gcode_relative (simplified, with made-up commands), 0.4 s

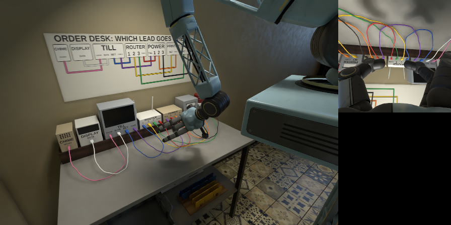R 552 3 967, 72 -10 -69, 14 99 0, 45, tips 0 -35 158, 30 123 159, 0 33 160, -30 123 159. Base. Camera 67 530 1366, 68 -62 -40, -68 -73 -2

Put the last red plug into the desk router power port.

G91 G1 X-2.3 Y1.0 Z0.8 A0.0 B0.0 C0.0 S45.5
